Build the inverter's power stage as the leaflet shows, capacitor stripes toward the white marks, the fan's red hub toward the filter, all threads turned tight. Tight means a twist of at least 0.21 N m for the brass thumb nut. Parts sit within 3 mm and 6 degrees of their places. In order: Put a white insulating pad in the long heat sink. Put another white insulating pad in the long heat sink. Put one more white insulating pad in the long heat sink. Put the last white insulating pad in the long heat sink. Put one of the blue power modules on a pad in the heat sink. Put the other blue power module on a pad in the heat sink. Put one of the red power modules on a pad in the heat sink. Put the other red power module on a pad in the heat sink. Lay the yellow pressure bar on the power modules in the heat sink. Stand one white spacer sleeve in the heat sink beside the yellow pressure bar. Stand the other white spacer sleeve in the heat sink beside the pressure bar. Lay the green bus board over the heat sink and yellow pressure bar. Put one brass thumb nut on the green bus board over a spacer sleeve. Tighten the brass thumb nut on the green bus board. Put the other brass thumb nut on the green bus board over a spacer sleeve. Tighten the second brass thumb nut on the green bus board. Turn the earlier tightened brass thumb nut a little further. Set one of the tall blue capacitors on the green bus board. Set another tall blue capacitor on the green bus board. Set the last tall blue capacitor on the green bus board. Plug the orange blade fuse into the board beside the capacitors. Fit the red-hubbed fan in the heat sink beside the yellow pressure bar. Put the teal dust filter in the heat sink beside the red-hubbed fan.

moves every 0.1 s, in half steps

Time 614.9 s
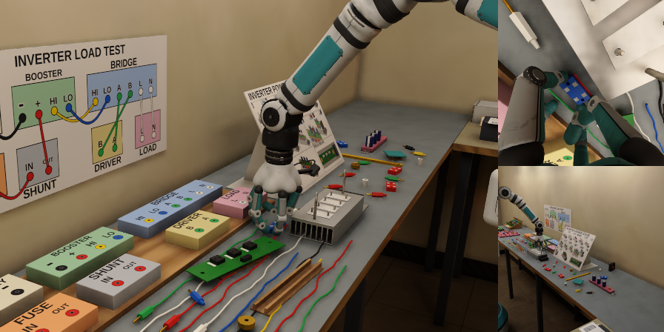C517 R523625547500600500459500409042t500455647i480507594m512517648r488517648l452484647e579489503

Rt500509498
hold
hold
R501480497500498500500
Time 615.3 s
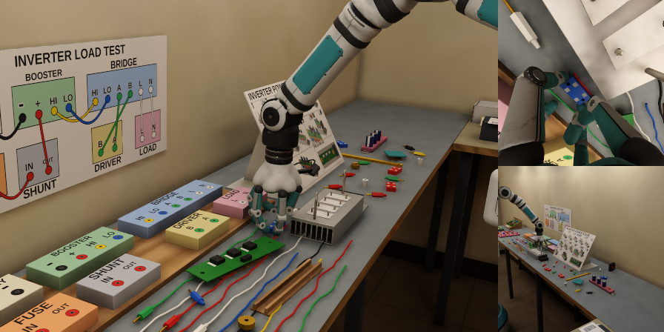C517 R523625547500600500459500409042t500455647i480507594m512517649r488517649l452484647e579489503

R499460492500496500500
R489446472500488500500
R480446448500480500500
R471452427500474500500
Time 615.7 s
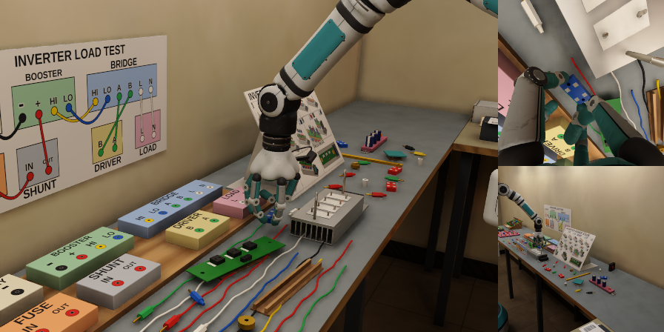C517 R520616541500600500467500406042t500456647i480507594m512518649r488518649l452484647e580482498

R469460415500470500500
R469466409498466501500
R468468407498464501500
R470468407497466499500
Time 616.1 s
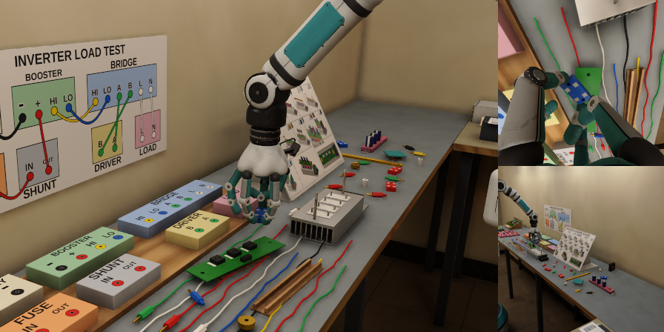C517 R513608521500600500491500400042t500456647i480507594m512518649r488518649l452484647e579475487

R472466408497466499500
R475468409498468501500
R474474411500472500500
R475488426500480500500
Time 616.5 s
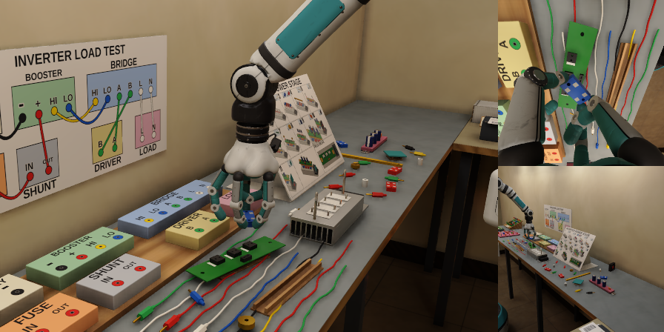C517 R507602501501600499515499401042t500456647i480507594m512518649r488518649l451484647e578471477

R478498444498488501500
R488502470498494501500
hold
hold
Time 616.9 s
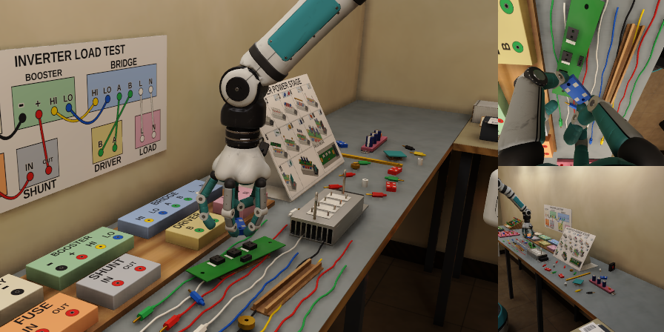C517 R503602494501600499521499402042t500456647i480507594m512518649r488518649l451484647e576471473

hold
hold
B501497501
B503491503
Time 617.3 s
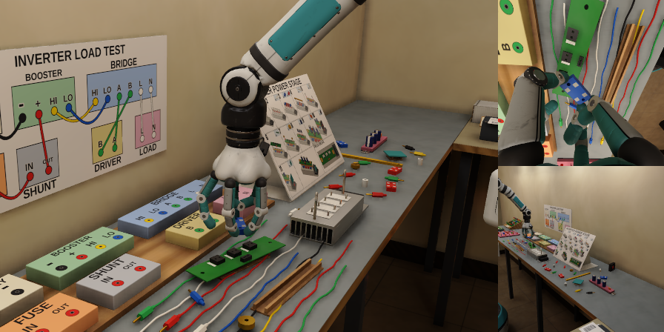C517 R503602494501600499521499402042t500456647i480507594m512518649r488518649l451484647e576471473

B505484505
B507477506
B509471508
B510466510
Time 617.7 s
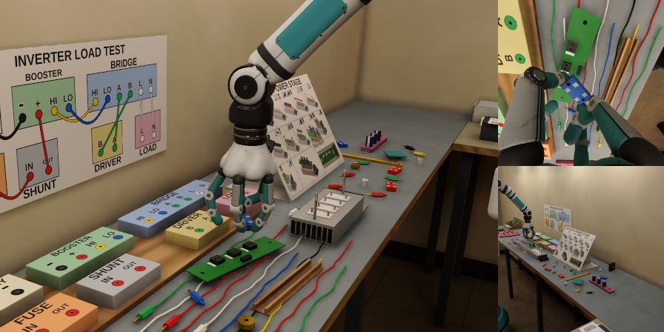C517 R507602499501600499522499403042t500456647i480507594m512518649r488518649l451484647e580471481

B512461511
B514455513
B516450514
B517446515
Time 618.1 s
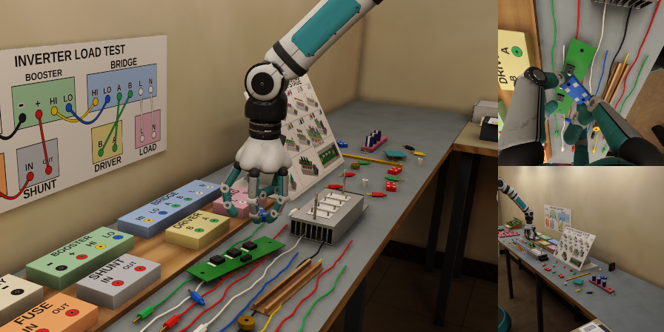C517 R515602512501600499526499404042t500456647i480507594m512518649r488518649l451484647e588471495

B518443517
B520439518
B521436519
B521434519
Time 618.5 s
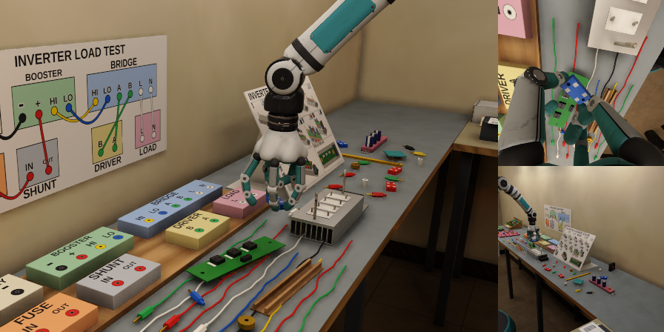C517 R524602529501600499532499405042t500456647i480507594m512518649r488518649l451484647e598471516

B521432519
B522431520
B523431520
B522431520
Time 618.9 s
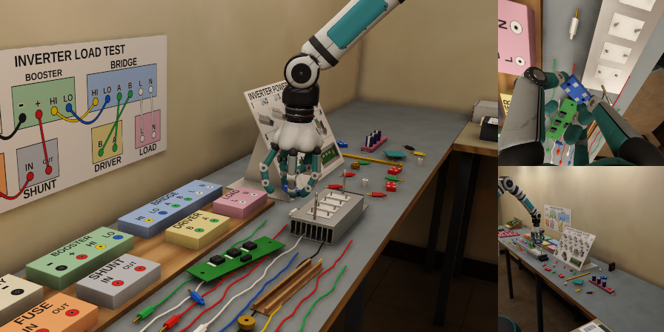C517 R533602549501600499537499407042t500456647i480507594m512518649r488518649l451484647e608471540

R502498499 B522431520
B522433520
B521435519
B520437518
